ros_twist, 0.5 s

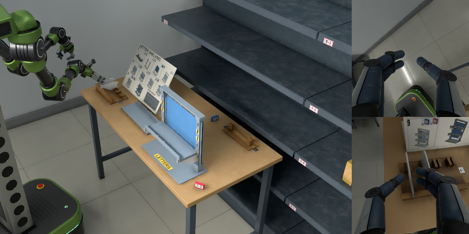R 687 77 86, 67 -32 -67, -35 -93 9, 22, tips 0 -20 146, 12 19 146, -12 19 147. L 658 404 138, 10 53 -84, 61 -70 -37, 25, tips 0 22 146, 12 -20 146, -12 -20 146. Base. Camera -772 -1836 1421, 62 54 -57, 66 -75 0

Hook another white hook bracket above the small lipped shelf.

right_twist: {linear: {x: 0.057, y: -0.016, z: -0.050}, angular: {x: -0.02, y: -0.01, z: 0.00}}
right_gripper: {position: 0.023}
right_thumb: {thumb_x: 0.000, thumb_y: 0.000, thumb_z: 0.000}
right_index: {index_x: 0.000, index_y: 0.000, index_z: 0.000}
right_middle: {middle_x: 0.000, middle_y: 0.000, middle_z: 0.000}
left_twist: {linear: {x: 0.000, y: 0.000, z: 0.000}, angular: {x: 0.00, y: 0.00, z: 0.00}}
left_gripper: {position: 0.025}
left_thumb: {thumb_x: 0.000, thumb_y: 0.000, thumb_z: 0.000}
left_index: {index_x: 0.000, index_y: 0.000, index_z: 0.000}
left_middle: {middle_x: 0.000, middle_y: 0.000, middle_z: 0.000}
cmd_vel: {linear: {x: 0.000, y: 0.000}, angular: {z: 0.000}}
